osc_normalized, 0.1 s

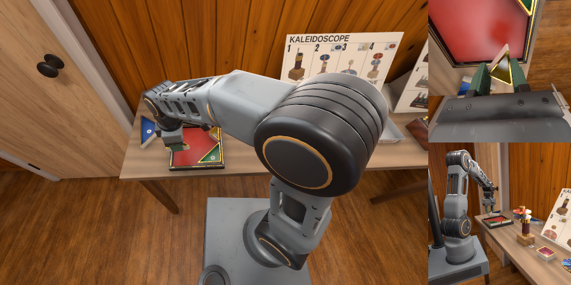R 319 296 87, 0 0 -100, -99 -17 0, 37. Base. Head 1 57. Camera 10 168 568, 54 1 -84, 2 -100 0

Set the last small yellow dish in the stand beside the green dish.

[0.022, -0.091, -0.017, 0.000, 0.001, -0.044, 1.00, 0.000, 0.000, 0.000, 0.000, 0.000]
